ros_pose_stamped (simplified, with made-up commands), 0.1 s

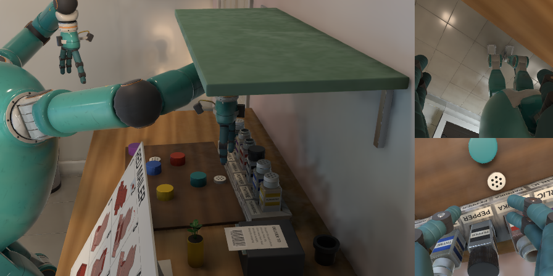R 451 -455 108, -1 0 -100, 71 70 0, 55, tips 0 -37 146, 12 36 147, -12 35 146. L 321 197 195, 0 1 -100, 0 -100 -1, 126, tips 0 75 145, 12 -74 147, -12 -74 147. Base. Camera -244 -1289 617, 56 73 -40, 79 -61 0
right_pose: {position: {x: 0.4509, y: -0.4546, z: 0.1083}, orientation: {x: -0.385, y: -0.923, z: 0.001, w: 0.004}}
right_gripper: {position: 0.0550}
right_thumb: {thumb_x: 0.0000, thumb_y: -0.0366, thumb_z: 0.1456}
right_index: {index_x: 0.0115, index_y: 0.0356, index_z: 0.1467}
right_middle: {middle_x: -0.0115, middle_y: 0.0354, middle_z: 0.1464}
left_pose: {position: {x: 0.3211, y: 0.1967, z: 0.1953}, orientation: {x: -1.000, y: 0.000, z: -0.001, w: 0.003}}
left_gripper: {position: 0.1261}
left_thumb: {thumb_x: 0.0000, thumb_y: 0.0751, thumb_z: 0.1454}
left_index: {index_x: 0.0115, index_y: -0.0741, index_z: 0.1465}
left_middle: {middle_x: -0.0115, middle_y: -0.0741, middle_z: 0.1465}
base: {forward: 0.0000, left: 0.0000, turn_left: 0.000}

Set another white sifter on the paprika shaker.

right_pose: {position: {x: 0.4512, y: -0.4549, z: 0.1083}, orientation: {x: -0.385, y: -0.923, z: 0.000, w: 0.005}}
right_gripper: {position: 0.0582}
right_thumb: {thumb_x: 0.0000, thumb_y: -0.0397, thumb_z: 0.1466}
right_index: {index_x: 0.0115, index_y: 0.0388, index_z: 0.1478}
right_middle: {middle_x: -0.0115, middle_y: 0.0386, middle_z: 0.1474}
left_pose: {position: {x: 0.3212, y: 0.1966, z: 0.1953}, orientation: {x: -1.000, y: 0.000, z: -0.001, w: 0.003}}
base: {forward: -0.0001, left: -0.0002, turn_left: 0.000}
